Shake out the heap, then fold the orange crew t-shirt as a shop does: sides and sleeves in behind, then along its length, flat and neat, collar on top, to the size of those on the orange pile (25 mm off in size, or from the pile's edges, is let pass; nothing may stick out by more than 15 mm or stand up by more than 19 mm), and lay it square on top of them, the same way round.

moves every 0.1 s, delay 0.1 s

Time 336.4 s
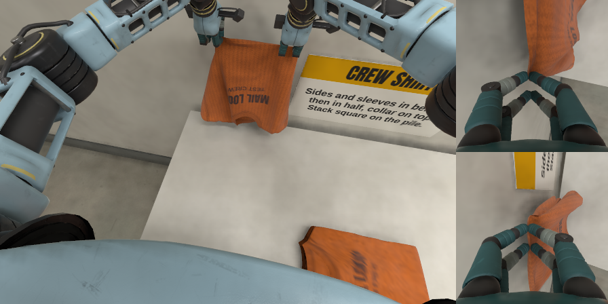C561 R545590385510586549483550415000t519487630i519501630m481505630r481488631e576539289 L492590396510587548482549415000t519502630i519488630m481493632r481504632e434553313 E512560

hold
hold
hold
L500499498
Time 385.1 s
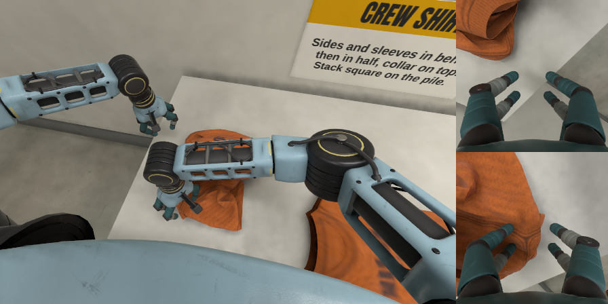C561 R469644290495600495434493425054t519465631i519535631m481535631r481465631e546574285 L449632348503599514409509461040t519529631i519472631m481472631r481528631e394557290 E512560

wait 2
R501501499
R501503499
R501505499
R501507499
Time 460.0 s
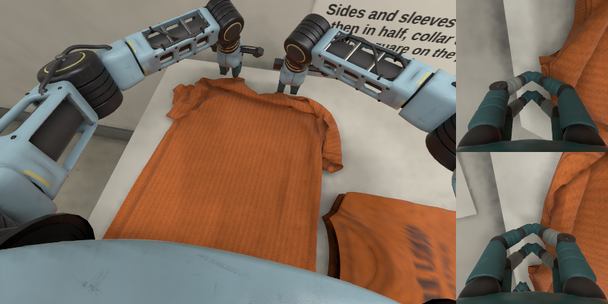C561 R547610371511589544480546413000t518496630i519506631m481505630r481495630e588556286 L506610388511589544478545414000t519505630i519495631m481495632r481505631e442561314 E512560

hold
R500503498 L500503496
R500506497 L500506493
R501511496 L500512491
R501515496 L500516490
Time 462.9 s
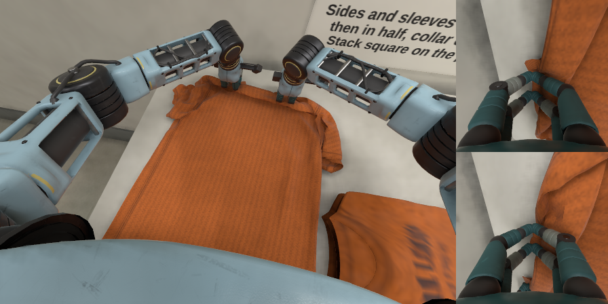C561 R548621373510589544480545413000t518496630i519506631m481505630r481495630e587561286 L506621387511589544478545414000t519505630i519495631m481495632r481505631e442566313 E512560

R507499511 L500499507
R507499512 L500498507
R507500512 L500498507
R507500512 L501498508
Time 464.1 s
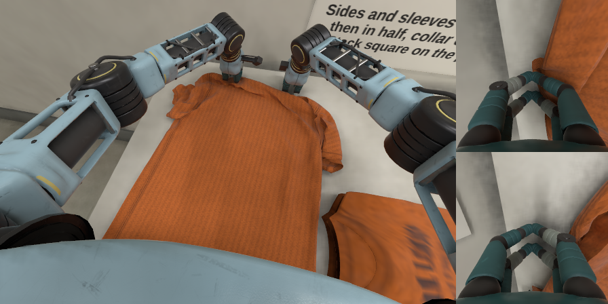C561 R555621385509589544480545413000t518496630i519505631m481505630r481495630e577561289 L507622396511589544478545414000t519505630i519495631m481495632r481505631e452565313 E512560

hold
R501501500
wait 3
R501495498
R501488498
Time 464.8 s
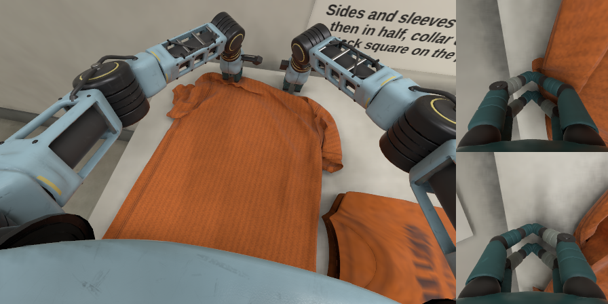C561 R555622386510589544480545413000t518496630i519505631m481505630r481495630e575561290 L507622396511589544478545414000t519505630i519495631m481495632r481505631e453564313 E512560

R501477497500501500500 L500501499
R501470495
R502467491497502500500
R503468486493503501500
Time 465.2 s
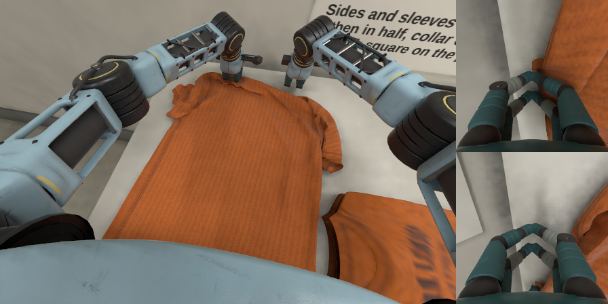C561 R555616385510589544479545413000t518496630i519505631m481505630r481495630e578559289 L507622396511589544478545414000t518505630i519495631m481495632r481505631e453564313 E512560

R503470480491503502500
R502473475490503503500
R502478474491503502500
R502484477492503502500 L500501499500500500500
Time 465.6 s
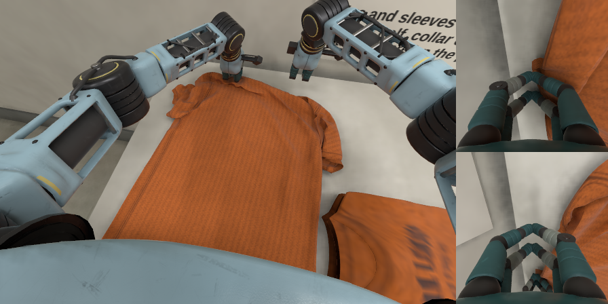C561 R556606379510592537476538411000t518496630i519505631m481505630r481495630e582554289 L507622396511589544478545414000t518505630i519495631m481495632r481505631e453564313 E512560

R501491484
hold
R500499496
hold
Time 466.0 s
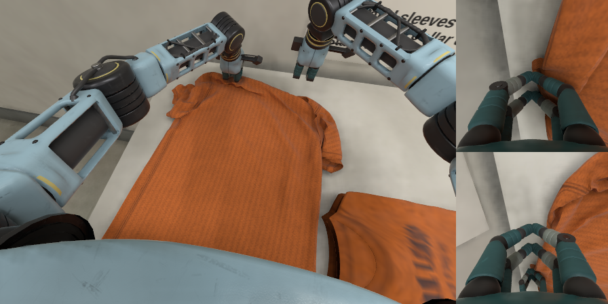C561 R557602373509595531473532409000t518496630i519505631m481505630r481495630e585552288 L507622397511589544478545414000t518505630i519495631m481495632r481505631e453564313 E512560

hold
R501503496497500501500i500470480m500472481r500528481
R503508493494501502500t501511493i500479487m500481488r500519488
R505515490490502504500t501496499i500498496m500499497r500501497
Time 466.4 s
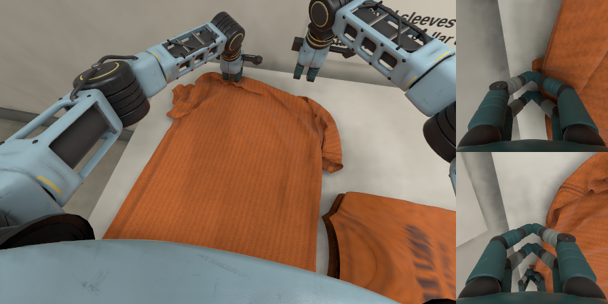C561 R557603373509595529473530408000t518496630i519506631m481505630r481495630e585552288 L507622397511589544478545414000t518505630i519495631m481495632r481505631e453564313 E512560

R506520489487503505500t500486501i500512500m500513501r500487501
R505523490484503505500t500486501i500514500m500514501r500486501
R503525492485503505500
R501527494489502503500
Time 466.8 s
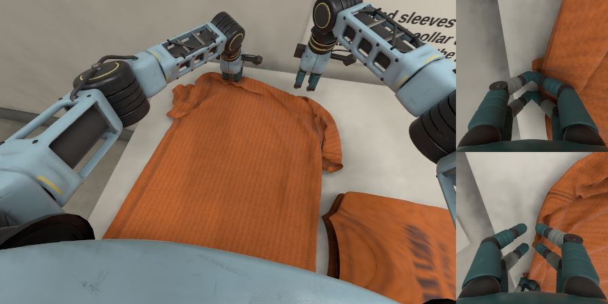C561 R559609370504599514469514406016t519483631i519515631m481515631r481485631e582554289 L507622397511589544478545414000t518505630i519495631m481495632r481505631e453564313 E512560

R501527496
R501523497
R501518498
R500511499
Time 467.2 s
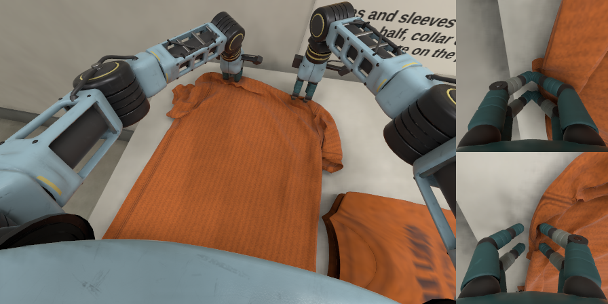C561 R559618368502600506467507406023t519480631i519519631m481519631r481481631e575557290 L507622396511589544478545414000t518505630i519495631m481495632r481505631e453564313 E512560

R500505499500500500500
hold
R499500498
hold
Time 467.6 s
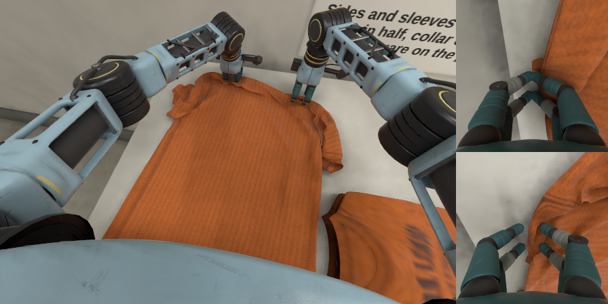C561 R559620369502600506468507406023t519480631i519519631m481519631r481480631e573558290 L507622396511589544478545414000t518505630i519495631m481495632r481505631e453564313 E512560

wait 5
R500499498
hold
hold
Rt500504500i500496500m500495500r500505500
hold
Rt500504500m500495500r500505500
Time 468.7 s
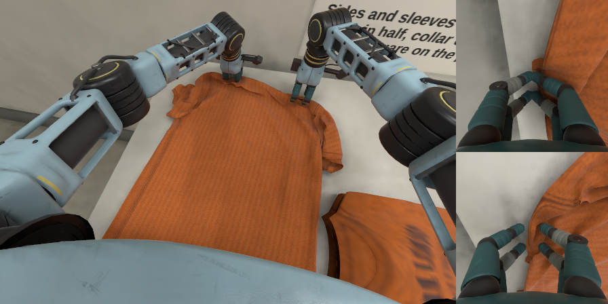C561 R559620369502600506467507406019t519482631i519518631m481517631r481482631e573558290 L507622396511589544478545414000t518505630i519495631m481495632r481505631e453564313 E512560

Rt500504500i500496500m500495500r500506500
Rt500504500i500496500m500495500r500505500
Rt500504500m500495500r500506500
Rt500504500i500496500m500495500r500506500
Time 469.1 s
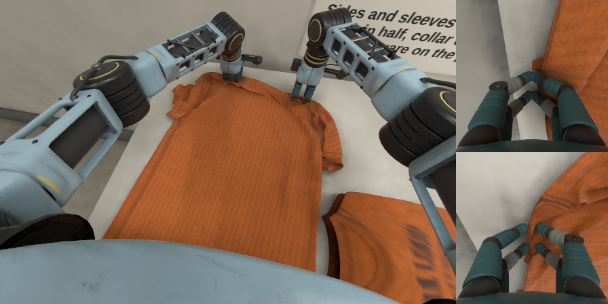C561 R559620369502600506467507406010t519487631i519514631m481512631r481488631e573558290 L507622396511589544478545414000t518505630i519495631m481495632r481505631e453564313 E512560

Rt500504500i500496500m500495500r500506500
Rt500504500i500496500m500495500r500506500
Rt500505500i500496500m500495500r500506499
Rt500505500i500496500m500494499r500507499
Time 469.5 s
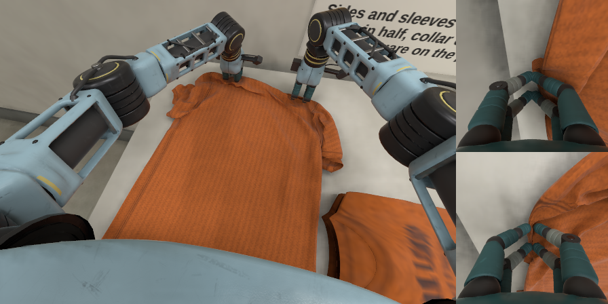C561 R559620369502600506467507406002t519491631i519510631m481508632r481493632e573558290 L507622396511589544478545414000t518505630i519495631m481495632r481505631e453564313 E512560

Rt500505500i500495500m500493499
Rt500506500i500494500m500493499
Rt500507499i500493499
Rt500510495i500485493m500484492r500517492
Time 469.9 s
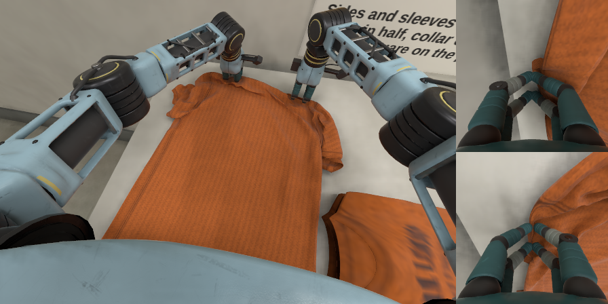C561 R559620369502600506467507406001t519493633i519510633m481507633r481494633e573558290 L507622397511589544478545414000t518505630i519495631m481495632r481505631e453564313 E512560

Rt500519490i500473485m500472484r500528484
Rt500525484i500464476m500464475r500536475
Ri500465477
hold
Rm500466476
R501498498501500500500
R501495498502500499500
R502490499504501499500
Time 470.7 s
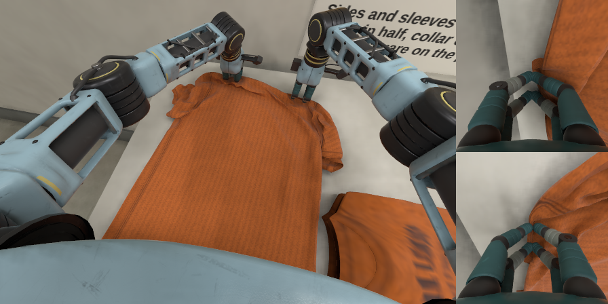C561 R559620369502600507468507406000t519494633i519509632m481505633r481495633e574558290 L507622396512589544478545414000t518505630i519495631m481495632r481505631e453564313 E512560

R503486501506501498500
R505485503508501498500e518493497
R506485505508501497500
R507487506509502497500
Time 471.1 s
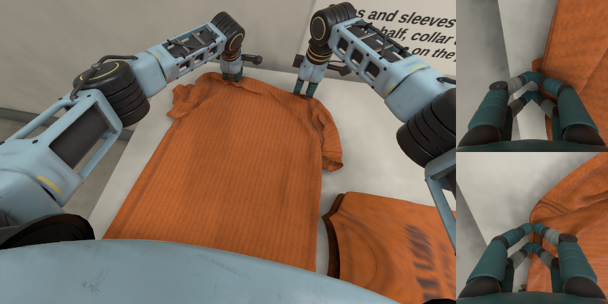C561 R560616370505599514467514407000t519494633i519509632m481505633r481495633e579557289 L507622397511589544478545414000t518505630i519495631m481495632r481505631e453564313 E512560

R508489508509502497500
R509492510510503497500
R510493511510503498500
R510496512510503498500
